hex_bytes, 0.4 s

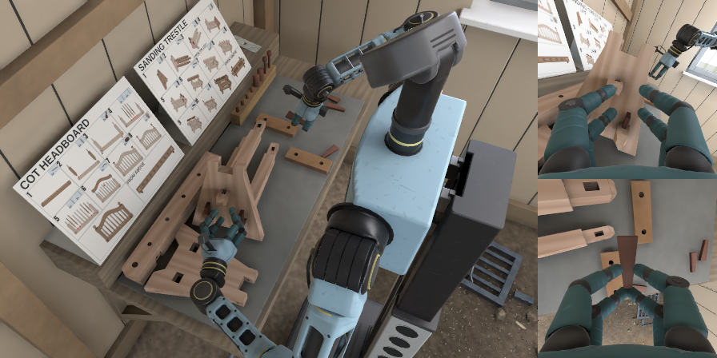R 106 1031 1003, -11 96 27, 51 -18 84, 12, tips 18 -13 131, 19 15 131, -19 6 130, -19 -6 130. L -113 1007 640, 14 2 99, 94 -32 -13, 29, tips 19 23 131, 19 -23 131, -19 -23 131, -19 23 131. Base. Camera 1201, 0 80 60, 100 0 0

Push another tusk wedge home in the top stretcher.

93F4585029A88385C8FFF800800800800800800800800800800800800A308197C893090D4FDBDD800800800800800800800800800800800800800800800
